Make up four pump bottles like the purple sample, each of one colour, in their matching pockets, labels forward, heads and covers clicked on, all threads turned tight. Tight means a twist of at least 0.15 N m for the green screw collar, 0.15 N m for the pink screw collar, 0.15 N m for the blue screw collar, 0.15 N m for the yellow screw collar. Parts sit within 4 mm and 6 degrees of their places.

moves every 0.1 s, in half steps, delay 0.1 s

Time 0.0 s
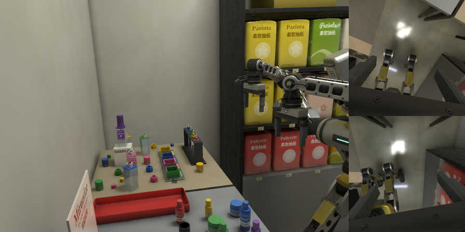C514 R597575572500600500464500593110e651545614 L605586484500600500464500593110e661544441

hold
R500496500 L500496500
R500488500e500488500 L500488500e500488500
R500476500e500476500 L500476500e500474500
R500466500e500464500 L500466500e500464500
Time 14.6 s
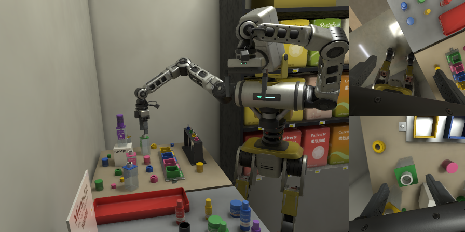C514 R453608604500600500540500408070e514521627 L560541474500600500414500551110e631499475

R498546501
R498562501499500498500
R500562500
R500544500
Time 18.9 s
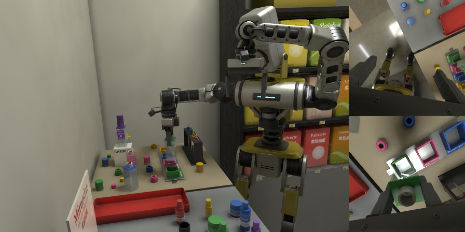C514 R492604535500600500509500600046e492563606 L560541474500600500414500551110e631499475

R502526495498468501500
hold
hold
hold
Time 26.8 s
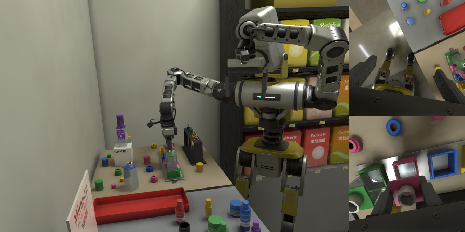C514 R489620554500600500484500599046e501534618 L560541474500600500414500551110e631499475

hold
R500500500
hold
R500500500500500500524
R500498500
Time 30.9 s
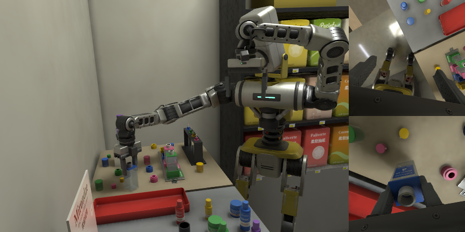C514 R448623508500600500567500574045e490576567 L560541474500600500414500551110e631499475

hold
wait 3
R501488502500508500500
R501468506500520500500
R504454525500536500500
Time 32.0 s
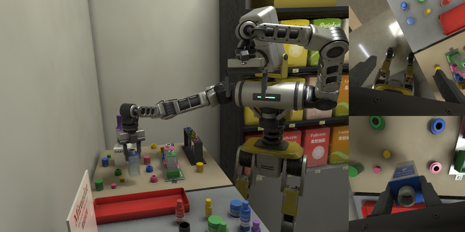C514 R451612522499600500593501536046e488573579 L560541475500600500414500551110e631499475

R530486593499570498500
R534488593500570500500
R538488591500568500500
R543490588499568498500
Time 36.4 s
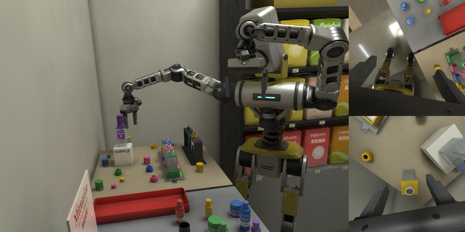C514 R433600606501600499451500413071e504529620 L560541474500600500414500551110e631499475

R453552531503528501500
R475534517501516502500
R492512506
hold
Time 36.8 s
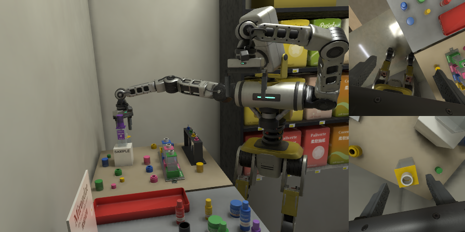C514 R425608611501600499438500422071e496544614 L560541474500600500414500551110e631499475

hold
hold
hold
R500522500
R500544500501502502500
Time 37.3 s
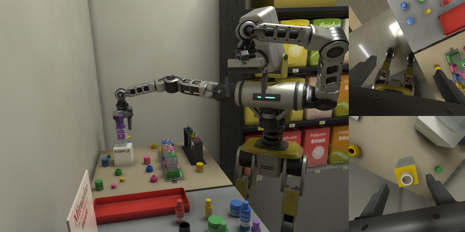C514 R425608611500600500438500422071e496544615 L560541474500600500414500551110e631499475

R500560500
R500562500500500500500
R498544501
R500522500
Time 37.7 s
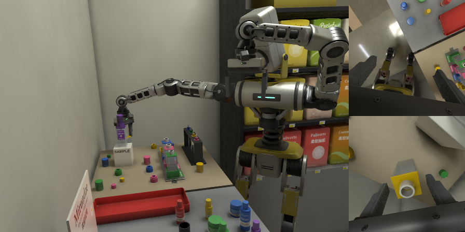C514 R425620611500600500437500422071e495548614 L560541474500600500414500551110e631499475

R500508500
hold
hold
hold
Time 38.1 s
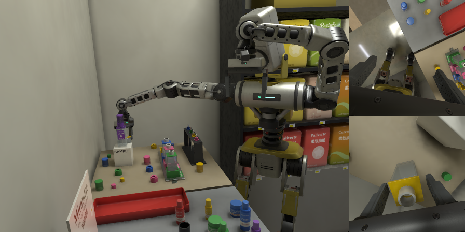C514 R425623611500600500437500422071e495550613 L560541474500600500414500551110e631499475

R500498500500500500470
hold
hold
hold
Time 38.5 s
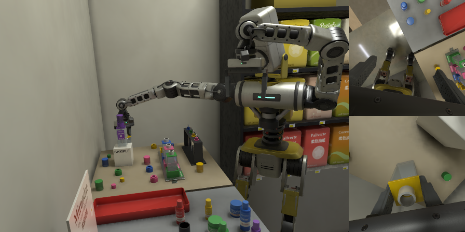C514 R425623611500600500437500422046e495550613 L560541474500600500414500551110e631499475

hold
R500498500
R500490500500494500500
R500476500500482500500
R504468500500466500500
R511470499500448500500
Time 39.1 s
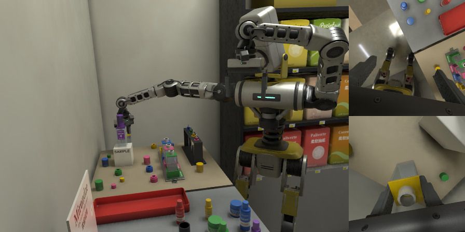C514 R425620611500600500445500416046e495549614 L560541474500600500414500551110e631499475

R520474499500436500500
R527476500500432500500
R534480500500434500500
R538482499499434498500e525462523
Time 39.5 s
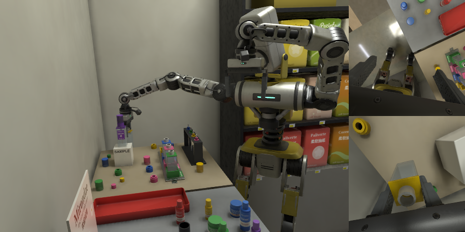C514 R430614611499600500491500400046e498539616 L560541474500600500414500551110e631499475

R538484496499434498500e529468526
R540488495500432500500
R540490495500432500500
R540490495500434500500
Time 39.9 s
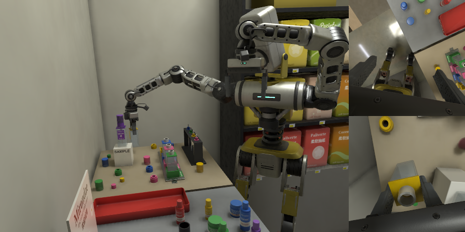C514 R438611611499600500541500409046e504531622 L560541474500600500414500551110e631499475

R540490495500434500500
R539492493499434498500
R541492492499434498500
R540492490500434500500
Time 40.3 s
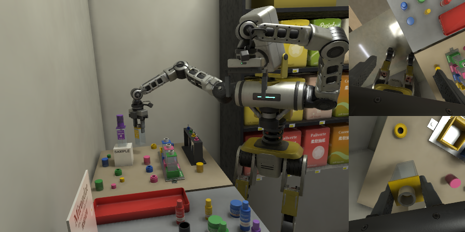C514 R447609609500600500580500441046e510525626 L560541474500600500414500551110e631499475

R540492490500432500500
R540494490500432500500
R540496490500434500500
R539496489502434499500
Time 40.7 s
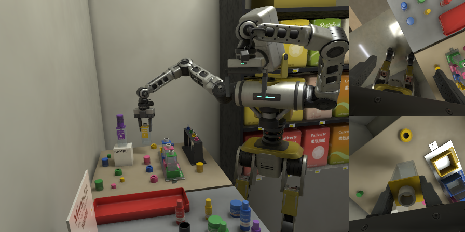C514 R456608607499600500599501488046e517522630 L560541474500600500414500551110e631499475

R539496489502434499500
R538496487499434498500e525502518
R538496487499434498500e525504518
R538496487500434500500e526502516
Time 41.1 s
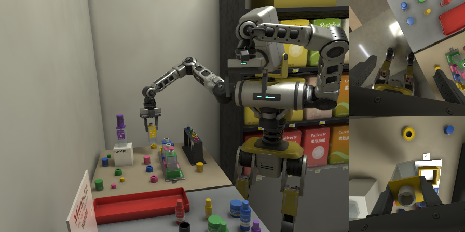C514 R465607604500600500592500539046e523521634 L560541474500600500414500551110e631499475

R540498486500434500500
R539498484500434500500
R537500485499432498500
R536504483499432498500
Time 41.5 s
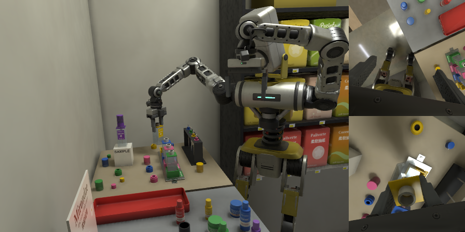C514 R474607601500600500561500579046e528521637 L560541474500600500414500551110e631499475

R533506485500434500500
R527508486500434500500
R521512489500434500500
R512514494500434500500
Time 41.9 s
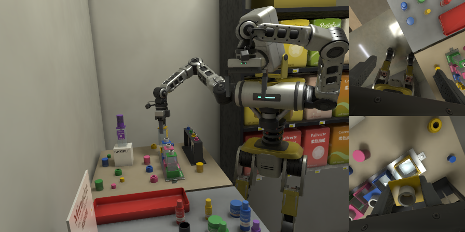C514 R481608598500600500514500599046e531522639 L560541474500600500414500551110e631499475

R505510497500448500500
R502504499500476500500
hold
hold
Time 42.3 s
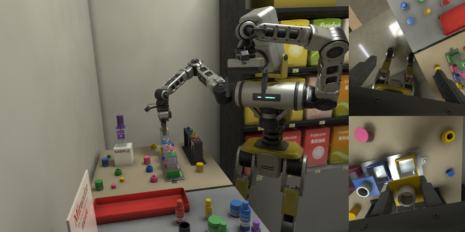C514 R482610598500600500484500599046e531524640 L560541474500600500414500551110e631499475

R500508500
R499518498
R499526498
R500528500
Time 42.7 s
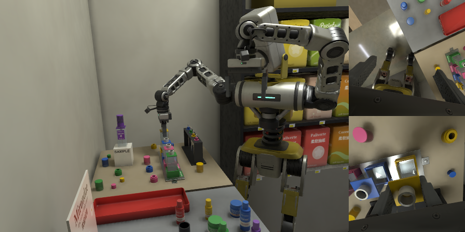C514 R482613597500600500485500599046e530524640 L560541474500600500414500551110e631499475

R500532500
R500532500
R500524500
R500516500
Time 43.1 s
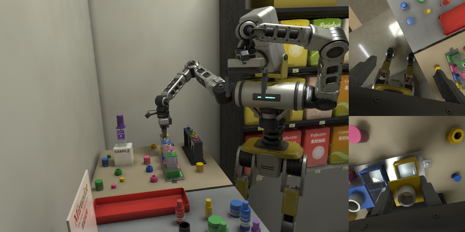C514 R482620598500600500485500599046e527526639 L560541474500600500414500551110e631499475

R500508500
hold
hold
R500496500500500500514
R500492500
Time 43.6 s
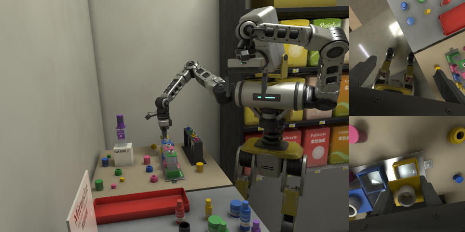C514 R482621598500600500485500599046e526526638 L560541474500600500414500551110e631499475

R500480500e510500506
R500464500499500498500e515498508
R505446502502500490500e516492505
R515436503503500480500
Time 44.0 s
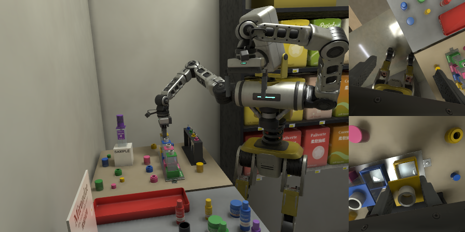C514 R482617598501600500485500599050e528526639 L560541475500600500414500551110e631499475

R539440509504500473500
R561450513504500469500
R574460512505500466500
R580466506507500465500
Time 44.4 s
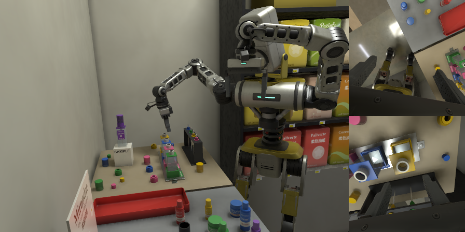C514 R490604600519598503485500599060e532523639 L560541474500600500414500551110e631499475

R582472502507498465500
R580478502505500466500
R563494499504500469500
R542510499503500476500
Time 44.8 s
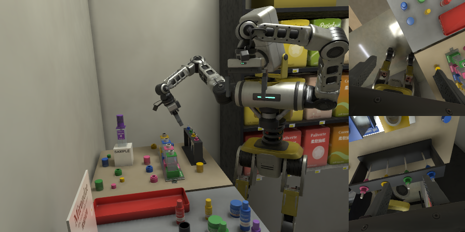C514 R507597600544590507484500599060e535519639 L560541474500600500414500551110e631499475

R520510499502500486500
hold
hold
R510516502500500500476
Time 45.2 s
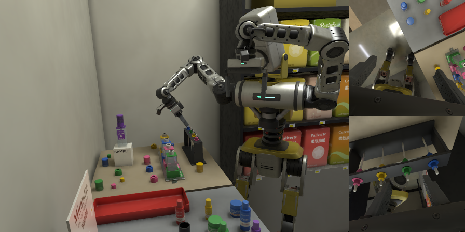C514 R513598600554584508484500599060e532520638 L560541474500600500414500551110e631499475

R520534503
R527544504
R529544503
R520530503
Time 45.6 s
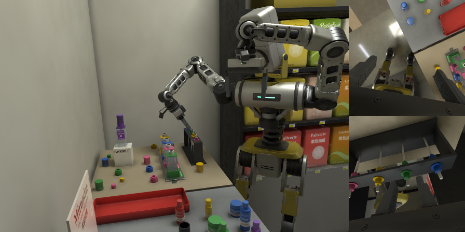C514 R517605601554584508484500599036e532520638 L560541474500600500414500551110e631499475

R510516502
hold
hold
hold
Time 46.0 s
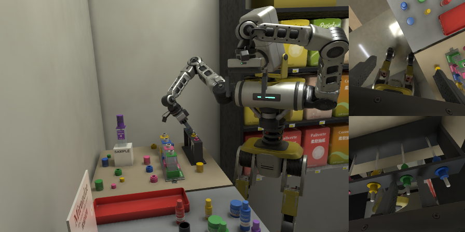C514 R520609601554584508484500599036e531521638 L560541474500600500414500551110e631499475

R500500500500500500473
hold
hold
R500498500
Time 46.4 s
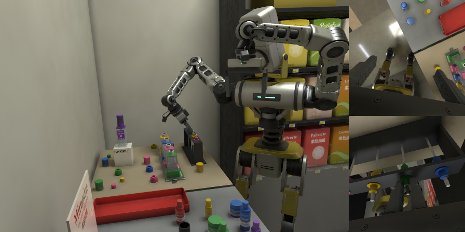C514 R520609601554584508484500599013e531521638 L560541474500600500414500551110e631499475

hold
hold
R500484500
R500458500
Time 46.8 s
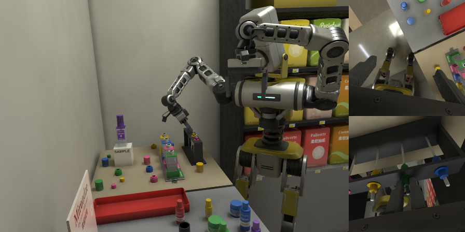C514 R520608601554584508484500599013e532521638 L560541474500600500414500551110e631499475

R500430500
R500408500e547490512
R500400500e545502517
R500400500e536496508
